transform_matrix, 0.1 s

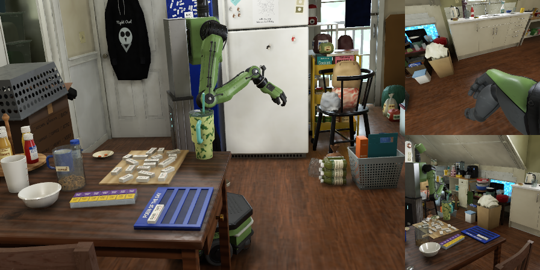R 387 -210 148, 38 43 -82, 55 -82 -17, 30, tips 14 24 124, 24 69 126, 7 69 125, -10 40 66. Base. Camera -428 -2341 653, 17 94 -28, 98 -20 -7
matrix: 0.742 0.550 0.383 0.387 0.386 -0.818 0.426 -0.210 0.548 -0.168 -0.819 0.148; gripper: 0.030; thumb: 0.014 0.024 0.124; index: 0.024 0.069 0.126; middle: 0.007 0.069 0.125; ring: -0.010 0.040 0.066
base: 0.000 0.000 0.000

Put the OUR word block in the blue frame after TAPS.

matrix: 0.742 0.550 0.383 0.387 0.386 -0.818 0.426 -0.210 0.548 -0.168 -0.819 0.147; thumb: 0.015 0.024 0.124; index: 0.024 0.068 0.126
base: -0.017 0.000 0.031
